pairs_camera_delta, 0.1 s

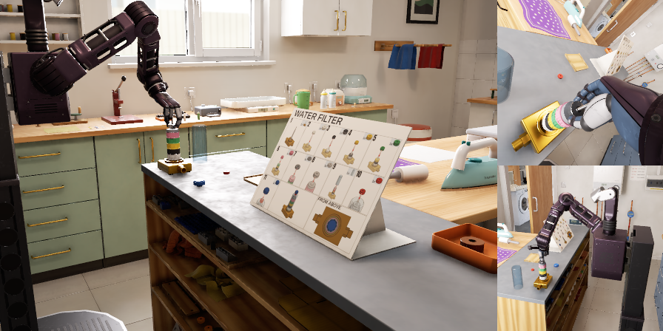R -272 -146 1649, 1 97 24, 83 13 -54, 24, tips 13 21 104, 20 57 105, 5 57 105, -8 35 47, -18 35 42. Base. Camera 419, -1 -97 -24

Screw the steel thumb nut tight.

position x=-1 y=-1 z=+1 rotation rx=+0.2 ry=+17.5 rz=+4.4 grip=-15 thumb thumb_x=+2 thumb_y=+12 thumb_z=-3 index index_x=-1 index_y=-6 index_z=-1 middle middle_x=+0 middle_y=-6 middle_z=-2 ring ring_x=+0 ring_y=+1 ring_z=+0 little little_x=+1 little_y=-1 little_z=+1 | base forward=+0 left=+0 turn_left=+0.0
